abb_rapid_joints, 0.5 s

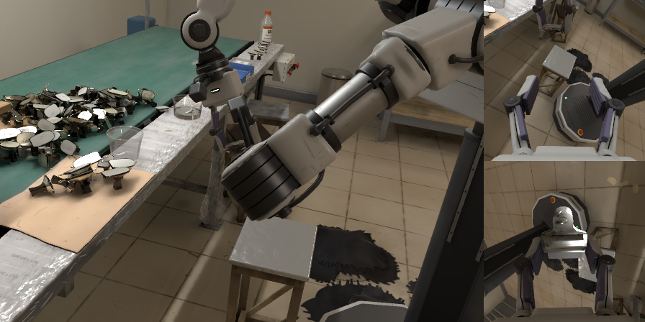R joints 124 2 95 30 -49 -68, 524 -174 218, -26 40 -88, 61 -63 -47, 54. L joints 99 -8 48 56 -95 66, 594 2 255, -52 -75 -40, -84 40 36, 69. Torso joints 698. Camera 986 553 590, -49 -76 -43, -86 50 11
T_ROB_R: MoveAbsJ [123.7,2.0,95.2,29.9,-49.2,-68.1], vmax, fine, tool0;
T_ROB_R: g_MoveTo 54.3;
T_ROB_L: MoveAbsJ [99.0,-7.7,47.9,56.0,-94.8,66.0], vmax, fine, tool0;
T_ROB_L: g_MoveTo 69.0;
Set_torso [698.2];

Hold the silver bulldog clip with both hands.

T_ROB_R: MoveAbsJ [121.6,-5.9,87.8,37.3,-57.7,-84.3], vmax, fine, tool0;
T_ROB_R: g_MoveTo 44.5;
T_ROB_L: MoveAbsJ [97.3,-9.3,51.4,65.5,-94.6,71.5], vmax, fine, tool0;
